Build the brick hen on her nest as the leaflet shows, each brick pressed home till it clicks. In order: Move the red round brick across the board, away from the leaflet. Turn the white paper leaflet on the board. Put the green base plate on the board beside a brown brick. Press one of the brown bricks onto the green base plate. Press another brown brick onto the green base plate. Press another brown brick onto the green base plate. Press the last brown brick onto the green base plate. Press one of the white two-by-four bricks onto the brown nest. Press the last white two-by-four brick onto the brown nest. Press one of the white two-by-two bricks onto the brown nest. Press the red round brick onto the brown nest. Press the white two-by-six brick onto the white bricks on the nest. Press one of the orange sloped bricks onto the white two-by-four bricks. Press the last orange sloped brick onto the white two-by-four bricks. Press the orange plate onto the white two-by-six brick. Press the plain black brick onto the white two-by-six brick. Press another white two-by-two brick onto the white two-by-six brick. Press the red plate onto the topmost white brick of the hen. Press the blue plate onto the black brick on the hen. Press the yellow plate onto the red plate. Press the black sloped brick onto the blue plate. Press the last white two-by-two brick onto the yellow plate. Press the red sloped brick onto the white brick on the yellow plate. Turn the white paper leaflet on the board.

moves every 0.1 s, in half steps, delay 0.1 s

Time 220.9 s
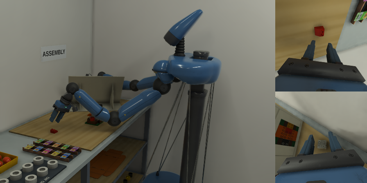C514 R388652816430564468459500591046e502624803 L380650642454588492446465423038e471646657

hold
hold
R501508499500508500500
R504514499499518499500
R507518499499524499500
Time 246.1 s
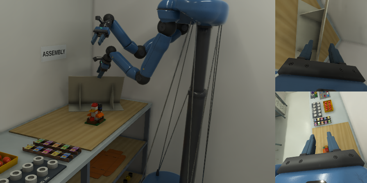C514 R432530680474565429406500535037e505544742 L432598758459583539480450585051e513584692

R475460423
R478470434
R482482447
R486498467
R494508484
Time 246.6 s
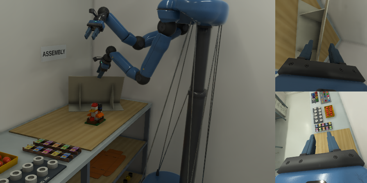C514 R427524664474565429406500535037e502530733 L432598758459583539480450585051e513584692

R499508496
R500502500
hold
hold
L493514507
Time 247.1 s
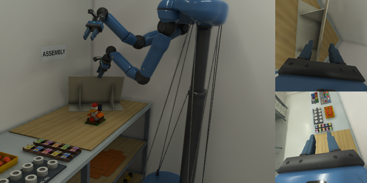C514 R426525663473565429406500535037e503531733 L432598758460583539480450585051e513584692

L484532515
L480538520
L482536519
L486528515
L491518508
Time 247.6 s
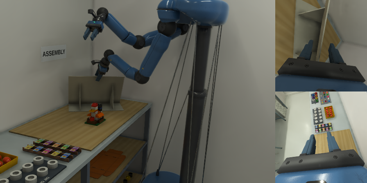C514 R426525663473565429406500535037e503531733 L427607762460583539480451585051e511583693

L497508503
hold
hold
L500498500501500501460
L500500500500500500460
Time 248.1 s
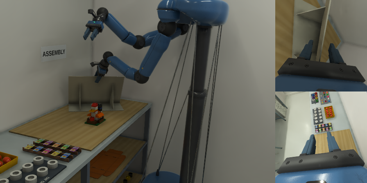C514 R427525663473565429406500535037e503531733 L426608763459583539480450585051e511583693

L500500500500500500460
L500498500500500500460
L503498500500500500467
hold
L500500500
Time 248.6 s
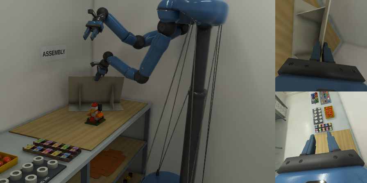C514 R426525663473565429406500535037e503531733 L427608763459583539480450584011e511583693

hold
hold
hold
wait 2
L499500499500496500500
L499500496500492500500
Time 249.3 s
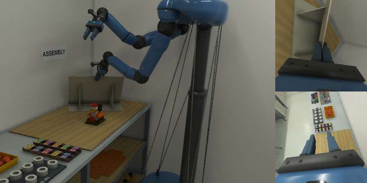C514 R426525663473565429406500535037e503531733 L426608763459583539479450584007e511583693

L497500494499486501500
L495498491499480501500
L492498491500472500500
L493498493500466500500
L495500494500464500500
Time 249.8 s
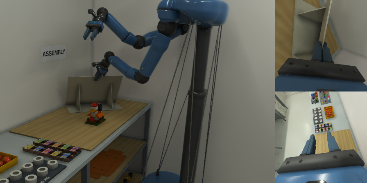C514 R426525663473565429406500535037e503531733 L425608761451583528461450578007e512583695

L496500498500464500500
L497498503500466500500
L501498507500466500500
L502500511500466500500
L503498516501468499500
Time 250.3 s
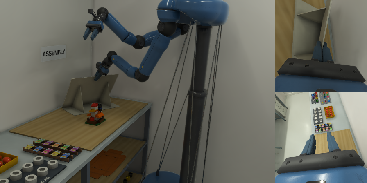C514 R426525663473565429406500535037e503531733 L424608762444582509436450559007e511581701

L505498517501468499500
L506498522501470499500
L507500523501474499500
L507500523501476499500
L507498520500480500500
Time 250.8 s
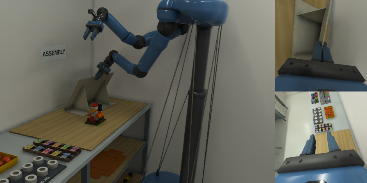C514 R426525663473565429406500535037e503531733 L425608767443582495424450542007e509575710

L508498517500484500500
L505500512503490500500
L504500507503494500533
L503500503501498499500
hold
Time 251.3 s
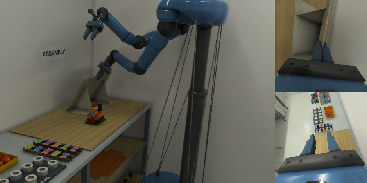C514 R426525663473565429406500535037e503531733 L426608770444582490421450535014e508573714

hold
hold
hold
L501498501500500500540
L507490502500500500540
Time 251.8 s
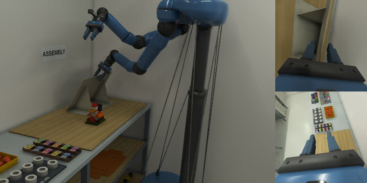C514 R426525663473565429406500535037e503531733 L426608770444582490420450535054e508573714

L513480502500500500540
L521468503
L528460504
L527464503
L520472504
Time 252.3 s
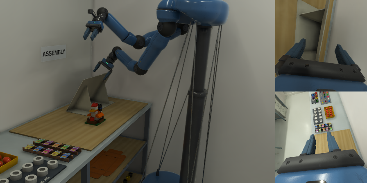C514 R427525663473565429406500535037e503531733 L432600771444582490420450535094e510573715

L511484503
hold
hold
hold
hold
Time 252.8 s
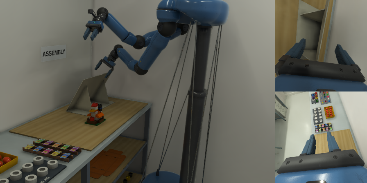C514 R426525663473565429406500535037e503531733 L433598772444582490420450535094e510573715

R501500499500500500540 L506492500
R503500500500500500540 L511484501
R501498501500500500540 L514480501
R500498500500500500540 L515476502
R500500500500500500535 L517474504
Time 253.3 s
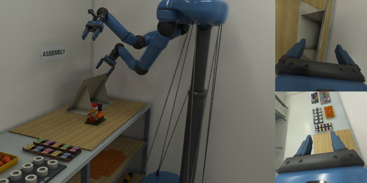C514 R427525663473565429406500535073e503531733 L436594772444582490420450534094e511573716

L517476504
L513482502
L508488500
hold
hold
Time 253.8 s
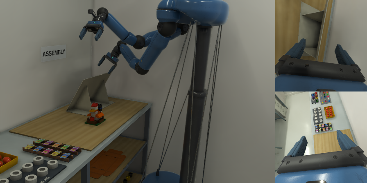C514 R427525663473565429406500535094e503531733 L439590773444582490420450535094e512573717

hold
hold
hold
hold
hold
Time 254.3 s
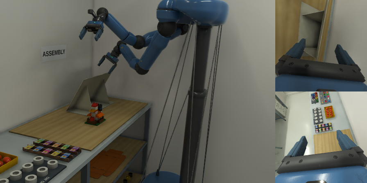C514 R426525663473565429406500535094e503531733 L439590773444582490420450535094e512573717

hold
hold
hold
hold
hold
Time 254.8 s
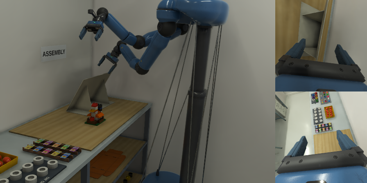C514 R427525663473565429406500535094e503531733 L439590773444582490420450535094e512573717

done
